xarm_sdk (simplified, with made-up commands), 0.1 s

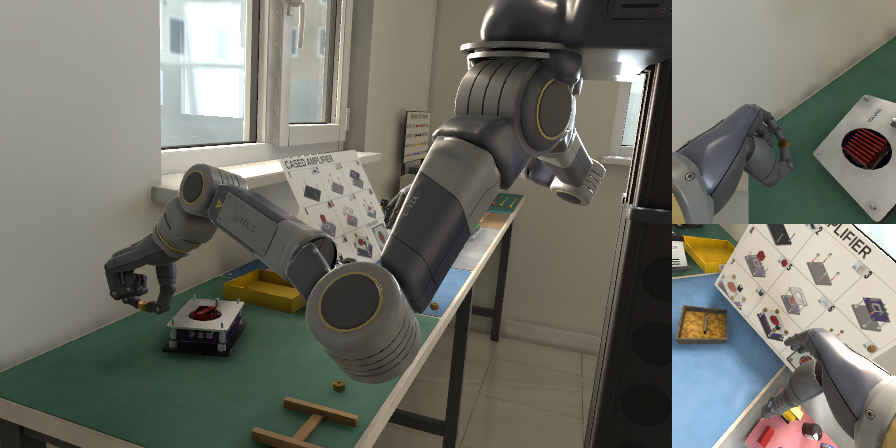R 372 -484 96, -5 14 -99, 93 36 1, 96, tips 15 -12 123, 21 106 124, 4 106 126, -12 107 121, -28 104 102. L 567 271 71, 10 1 -99, -99 -2 -10, 3, tips 18 -33 106, 18 -58 108, 6 -45 63, -10 -42 56, -22 -42 51. Base. Camera 6 882 386, 38 -90 -21, -92 -40 5
right.set_servo_cartesian([372.0, -483.9, 96.3, 179.7, -8.7, 111.3])
right.set_gripper_position(850)
right.move_thumb(15.0, -12.3, 122.9)
right.move_index(21.2, 105.7, 124.2)
right.move_middle(3.6, 106.3, 125.6)
right.move_ring(-12.2, 106.7, 121.4)
right.move_little(-28.0, 104.1, 102.4)
left.set_servo_cartesian([566.9, 270.6, 71.3, -174.2, 0.3, -88.6])
left.set_gripper_position(30)
left.move_thumb(17.7, -33.3, 106.1)
left.move_index(18.2, -58.2, 108.1)
left.move_middle(6.2, -45.1, 62.8)
left.move_ring(-10.1, -41.9, 56.2)
left.move_little(-21.9, -41.7, 50.8)
base.move(0.0, 0.0, 0.0)

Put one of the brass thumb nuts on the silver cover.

right.set_servo_cartesian([372.1, -483.8, 96.5, 179.7, -8.7, 111.3])
right.move_thumb(15.2, -12.0, 122.9)
right.move_index(21.1, 105.1, 124.4)
right.move_middle(3.7, 105.9, 125.6)
right.move_little(-27.9, 104.1, 102.5)
left.set_servo_cartesian([549.2, 242.3, 77.9, -174.6, 0.1, -88.8])
left.set_gripper_position(0)
left.move_thumb(17.9, -37.8, 103.7)
left.move_index(19.6, -51.6, 105.3)
left.move_middle(6.2, -44.4, 62.6)
left.move_ring(-10.5, -41.4, 56.7)
left.move_little(-21.6, -41.8, 50.5)
base.move(0.1, 0.0, 0.0)
